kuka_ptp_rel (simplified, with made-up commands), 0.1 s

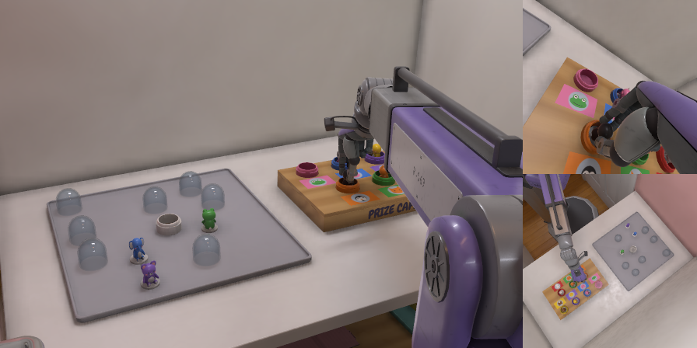R joints 59 84 133 4 -47 -8, 446 -602 78, 0 0 -100, 60 -80 0, 16, tips 15 29 122, 24 60 122, 6 59 123, -8 30 69, -17 31 61. Torso joints 641. Base. Camera 60 447 605, 44 -78 -43, -87 -49 0

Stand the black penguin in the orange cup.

GRIP(1.1)
